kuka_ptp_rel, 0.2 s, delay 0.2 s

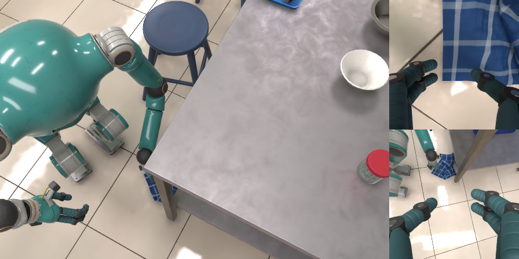R joints 83 92 -5 132 118 -82 57, 447 -169 685, 8 52 -85, 98 14 17, 50, tips 0 -34 145, 12 33 146, -12 33 147. L joints 48 29 -51 79 -163 62 33, 330 135 41, 0 1 -100, 91 -42 0, 49, tips 0 34 145, 12 -33 147, -12 -33 147. Torso joints 76. Camera 852 -93 1723, -29 29 -91, 70 72 0

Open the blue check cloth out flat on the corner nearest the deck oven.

R: GRIP(49.3)
L: PTP_REL {A1 0.18, A2 -0.43, A3 -0.09, A4 -1.29, A5 -0.02, A6 -0.84, A7 -0.18}
L: GRIP(50.0)
